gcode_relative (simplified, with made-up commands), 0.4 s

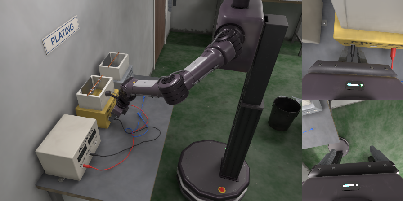R 462 -391 447, 0 0 -100, 0 -100 0, 110. L 593 326 55, 50 5 -87, 9 -100 0, 28. Base. Camera 80 1158 925, 26 -74 -62, -95 -32 -1

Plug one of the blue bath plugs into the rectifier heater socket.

T1 G91 G1 X0.3 Y0.0 Z-0.1
T2 G91 G1 X-6.5 Y-0.8 Z8.0
M100 (base) -0.3 0.0 0.0
